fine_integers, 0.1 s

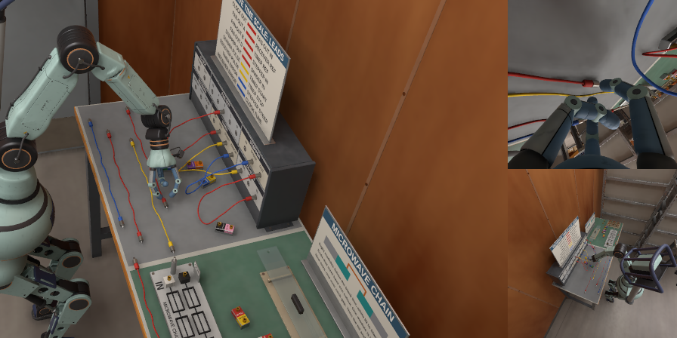R 387 -153 34, 0 -57 -82, -1 -82 57, 31, tips 0 29 103, 18 11 146, -18 10 147. Base. Camera -18 -1400 1418, 36 64 -68, 92 -36 16
38709,-15291,3361,25323,-66,15,3106,0,2863,10263,1831,1083,14610,-1799,1022,14656,0,0,0

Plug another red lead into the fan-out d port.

38504,-15277,1861,25322,266,119,3129,0,2859,10185,1785,1004,14559,-1789,1022,14660,26,0,3
